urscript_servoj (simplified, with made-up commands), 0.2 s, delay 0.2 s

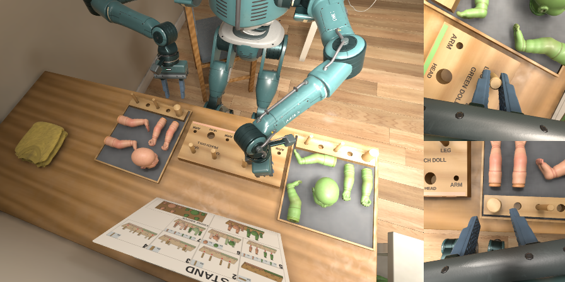R joints 95 55 -98 132 -111 76 -112, 407 -166 116, 37 8 -93, 22 -97 0, 48. L joints 95 19 -111 60 91 -93 145, 572 224 81, -9 36 -93, 96 26 1, 15. Torso joints 326. Base. Camera 832 176 755, -39 -21 -90, -32 95 -8
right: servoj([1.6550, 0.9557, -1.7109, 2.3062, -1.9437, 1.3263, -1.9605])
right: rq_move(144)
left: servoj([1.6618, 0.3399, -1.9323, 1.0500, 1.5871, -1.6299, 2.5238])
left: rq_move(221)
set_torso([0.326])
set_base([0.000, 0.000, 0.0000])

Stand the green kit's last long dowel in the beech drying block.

right: servoj([1.6525, 0.9552, -1.7129, 2.3058, -1.9477, 1.3245, -1.9594])
left: servoj([1.6585, 0.3358, -1.9596, 1.0492, 1.6001, -1.6002, 2.5281])
left: rq_move(255)
set_torso([0.327])
